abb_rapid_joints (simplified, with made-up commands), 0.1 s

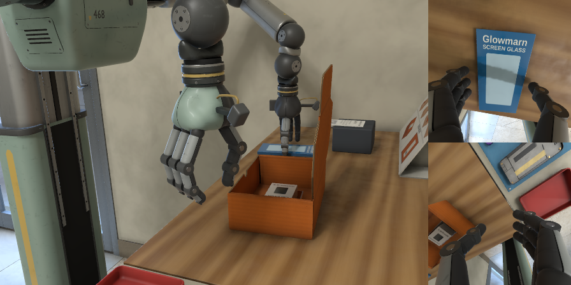R joints 115 47 -127 122 -66 4 -76, 440 -247 914, 0 0 -100, -54 -84 0, 48, tips 0 -34 145, 23 32 147, 0 32 147, -23 32 147. L joints 94 66 -124 108 -62 -9 -137, 424 404 787, -1 4 -100, 8 -100 -4, 106, tips 0 63 145, 23 -61 146, 0 -61 147, -23 -61 147. Torso joints 734. Base. Camera 662 -759 1135, -37 89 -28, 93 37 -5
T_ROB_R: MoveAbsJ [114.7,47.4,-127.0,122.5,-65.8,4.2,-76.3], v10, fine, tool0;
T_ROB_R: g_MoveTo 48.1;
T_ROB_R: Set_thumb [0.0,-34.0,145.1];
T_ROB_R: Set_index [23.0,31.9,146.7];
T_ROB_R: Set_middle [0.0,31.8,146.7];
T_ROB_R: Set_ring [-23.0,32.2,146.6];
T_ROB_L: MoveAbsJ [93.6,66.5,-124.0,107.7,-61.6,-9.0,-136.6], v10, fine, tool0;
T_ROB_L: g_MoveTo 105.8;
T_ROB_L: Set_thumb [0.0,62.8,145.1];
T_ROB_L: Set_index [23.0,-61.3,146.3];
T_ROB_L: Set_middle [0.0,-60.7,146.9];
T_ROB_L: Set_ring [-23.0,-60.8,146.7];
Set_torso [733.7];
Set_base [0.0,0.0,0.0];

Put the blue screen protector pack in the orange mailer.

T_ROB_R: MoveAbsJ [114.6,47.3,-127.0,122.4,-65.8,4.2,-76.3], v10, fine, tool0;
T_ROB_R: g_MoveTo 48.0;
T_ROB_R: Set_thumb [0.0,-34.1,145.2];
T_ROB_R: Set_index [23.0,31.8,146.7];
T_ROB_R: Set_middle [0.0,31.6,146.8];
T_ROB_R: Set_ring [-23.0,31.5,146.9];
T_ROB_L: MoveAbsJ [91.8,65.8,-124.3,106.5,-59.7,-9.6,-137.2], v100, fine, tool0;
T_ROB_L: g_MoveTo 106.1;
T_ROB_L: Set_thumb [0.0,63.1,145.2];
T_ROB_L: Set_index [23.0,-61.5,146.2];
T_ROB_L: Set_middle [0.0,-61.3,146.7];
T_ROB_L: Set_ring [-23.0,-61.2,146.6];
Set_base [0.1,0.0,0.0];
